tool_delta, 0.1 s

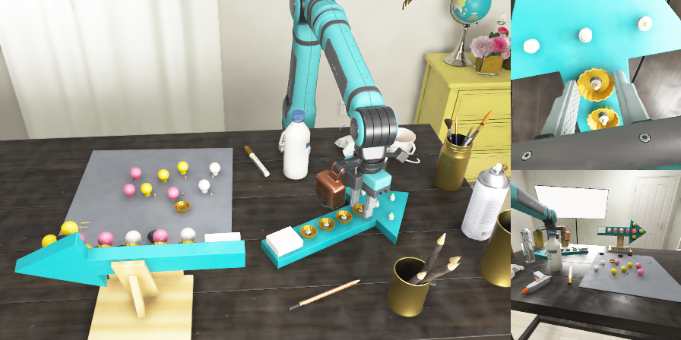R 249 792 905, 0 100 0, 52 0 -85, 38. Camera 834, 0 60 80, 100 0 0

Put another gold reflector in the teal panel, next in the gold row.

R500500499500500500515
